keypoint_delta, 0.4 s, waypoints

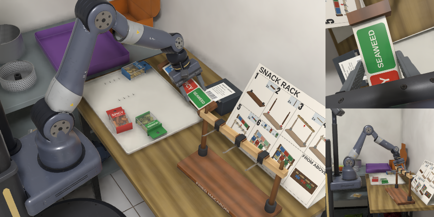R 120 986 1194, 41 90 -12, -84 32 -45, 64. Base. Camera 1121, 0 67 75, 100 0 0

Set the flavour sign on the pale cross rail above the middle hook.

R571448407551430516591478549
